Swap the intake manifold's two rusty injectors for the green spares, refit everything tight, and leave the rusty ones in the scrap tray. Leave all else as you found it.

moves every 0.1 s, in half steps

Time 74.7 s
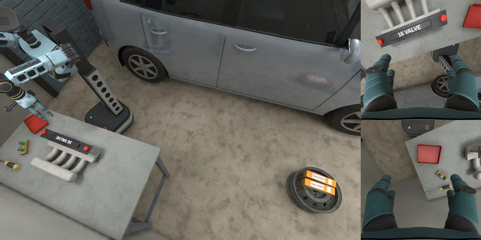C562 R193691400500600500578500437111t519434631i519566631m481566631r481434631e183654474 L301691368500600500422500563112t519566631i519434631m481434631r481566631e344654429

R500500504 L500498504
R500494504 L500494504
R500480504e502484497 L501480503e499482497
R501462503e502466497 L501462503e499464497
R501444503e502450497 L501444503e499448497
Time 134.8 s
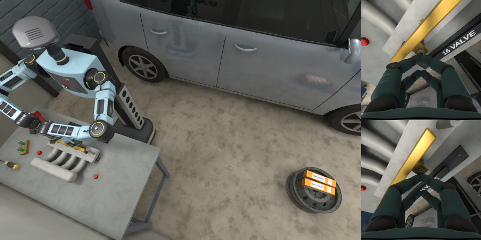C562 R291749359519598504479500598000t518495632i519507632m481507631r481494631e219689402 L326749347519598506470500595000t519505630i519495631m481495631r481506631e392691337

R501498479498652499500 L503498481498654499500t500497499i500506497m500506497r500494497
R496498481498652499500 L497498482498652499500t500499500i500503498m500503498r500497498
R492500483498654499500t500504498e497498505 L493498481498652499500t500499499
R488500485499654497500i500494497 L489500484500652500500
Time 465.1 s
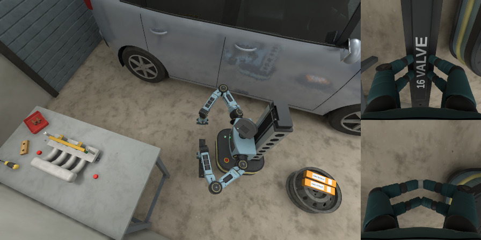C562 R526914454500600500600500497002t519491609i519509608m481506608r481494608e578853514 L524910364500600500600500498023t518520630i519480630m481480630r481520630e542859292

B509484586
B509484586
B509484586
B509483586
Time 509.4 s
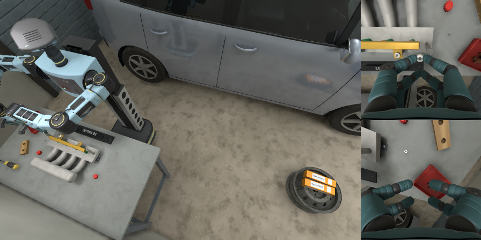C562 R225746377500600500400500495025t519479609i519521610m481521609r481479609e206682450 L273741364499600499406500534009t519511631i519486631m481494630r481506630e347685344

R562594440500418500500e491508402 L610490468
R552580450498430499500e498508413 L615494468
R541558464498448499500 L615498468
R523534482497470501500 L616500469
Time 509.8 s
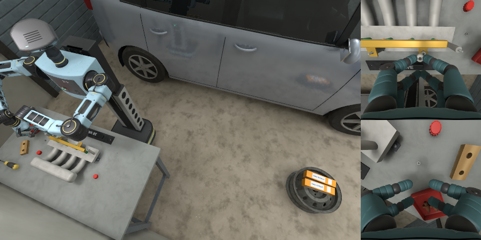C562 R234760368500600501411500455025t519479609i519521610m481521609r481479609e205684435 L291739358499600499406499534009t519511631i519486631m481494630r481506630e365685335

L616502469
R506504499 L616508469
L613516470
R502498501500500500500 L606528470
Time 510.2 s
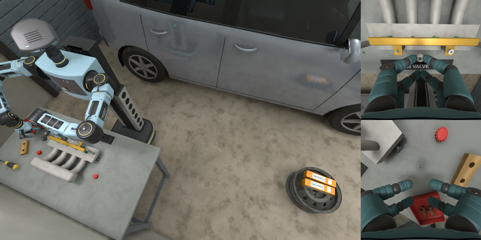C562 R235762367500600500413500450025t519479609i519521610m481521609r481479609e205684433 L310741353499600499406499534009t519511631i519486631m481494630r481506630e384686332

L592538473
L569542480
L545538488
L524526496
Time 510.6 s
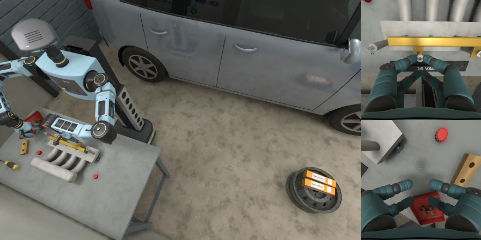C562 R235762367500600500413500450025t519479609i519521610m481521609r481479609e205684433 L323747350499600500406499534009t519511631i519486631m481494630r481506630e398688334

hold
hold
hold
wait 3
R504498500
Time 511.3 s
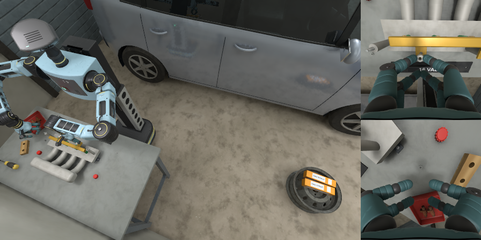C562 R235762367500600500413500450025t519479609i519521610m481521609r481479609e205684433 L324749350500600500406500534009t519511631i519486631m481494630r481506630e399689334

hold
hold
hold
hold
L501502503500502500500
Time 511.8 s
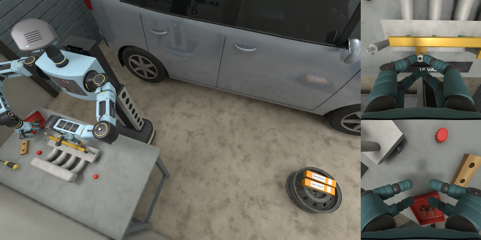C562 R236762367500600500413500450025t519479609i519521610m481521609r481479609e205684433 L324749350500600500406500534009t519511631i519486631m481494630r481506630e399689334

L501506503
L499512502
L501514503
L501512503
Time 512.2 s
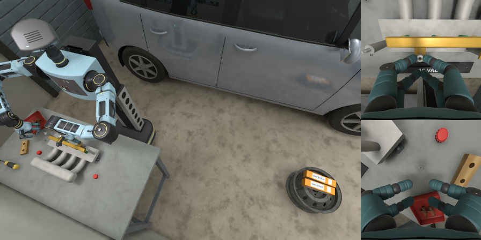C562 R236762367500600500413500450025t519479609i519521610m481521609r481479609e205684433 L323751350500600500406500535009t519511631i519486631m481494630r481506630e398690334

L502510501
hold
hold
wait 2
L503504502
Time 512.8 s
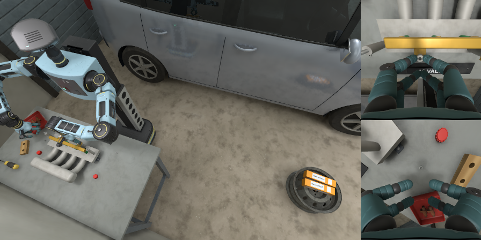C562 R236762367500600500413500450025t519479609i519521610m481521609r481479609e205684433 L323752350500600500406500535009t519511631i519486631m481494630r481506630e398690334

L503508502
L503512502
L503512499t500494497i500509496m500508496r500492496
Lt500498499i500503499m500503499r500497499
